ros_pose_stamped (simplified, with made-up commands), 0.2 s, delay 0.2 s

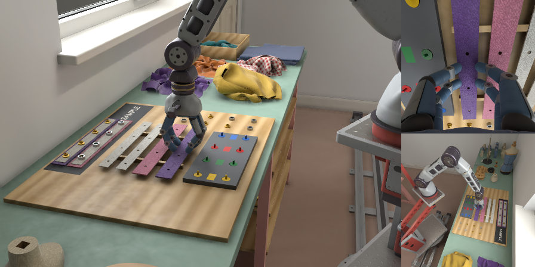R 543 -475 39, 0 -1 -100, 48 -88 1, 24, tips 18 -19 146, 18 21 146, -18 21 146, -18 -21 146. Base. Camera 1322 362 581, -65 -64 -41, -71 71 0
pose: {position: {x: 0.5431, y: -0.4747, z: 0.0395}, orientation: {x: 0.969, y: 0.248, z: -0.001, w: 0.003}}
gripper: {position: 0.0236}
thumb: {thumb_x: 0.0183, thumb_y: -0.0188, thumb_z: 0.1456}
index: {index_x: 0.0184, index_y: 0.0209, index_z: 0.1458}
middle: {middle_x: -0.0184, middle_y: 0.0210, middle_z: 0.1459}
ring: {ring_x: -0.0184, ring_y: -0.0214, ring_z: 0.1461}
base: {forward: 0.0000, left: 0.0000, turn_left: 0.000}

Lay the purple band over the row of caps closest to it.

pose: {position: {x: 0.5425, y: -0.4740, z: 0.0496}, orientation: {x: 0.969, y: 0.248, z: -0.001, w: 0.003}}
gripper: {position: 0.0086}
thumb: {thumb_x: 0.0183, thumb_y: -0.0108, thumb_z: 0.1428}
index: {index_x: 0.0184, index_y: 0.0067, index_z: 0.1409}
middle: {middle_x: -0.0184, middle_y: 0.0068, middle_z: 0.1410}
ring: {ring_x: -0.0184, ring_y: -0.0064, ring_z: 0.1413}
base: {forward: -0.0001, left: 0.0000, turn_left: 0.000}
